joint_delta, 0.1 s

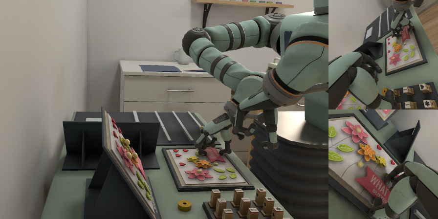R joints 96 9 -93 103 82 -112 158, 385 110 808, 0 0 -100, 100 -2 0, 19, tips 13 16 90, 14 60 91, 6 37 56. L joints 62 114 -67 119 150 -51 -47, 397 360 935, 0 0 -100, -47 88 0, 25, tips 13 -13 91, 13 -65 92, 6 -36 63. Torso joints 195. Base. Camera 658 920 1152, -17 -95 -26, -99 16 5

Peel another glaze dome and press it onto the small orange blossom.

R498499499498498502498495t500503500i501496499m500500499 L500499500499500499500501t500500500i500500500m500500500 B500500500
